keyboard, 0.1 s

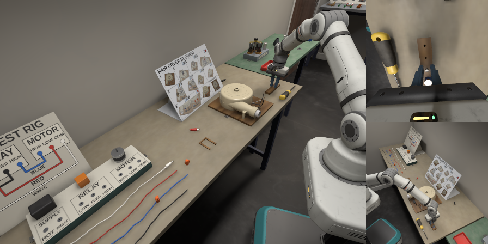R 509 670 1103, 0 100 0, -71 0 70, 17. Base. Camera 701, -5 64 77, 100 8 0

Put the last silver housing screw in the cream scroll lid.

> x17
